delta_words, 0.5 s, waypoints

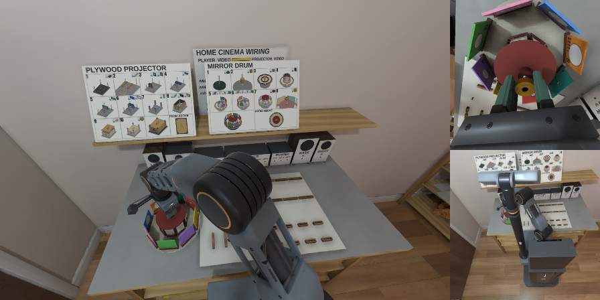R -212 580 357, 0 100 1, -71 -1 70, 29. Base. Head -6 39. Camera 740, 0 63 78, 100 0 0

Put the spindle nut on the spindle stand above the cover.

R down 6 away 2 close 29 B500500500
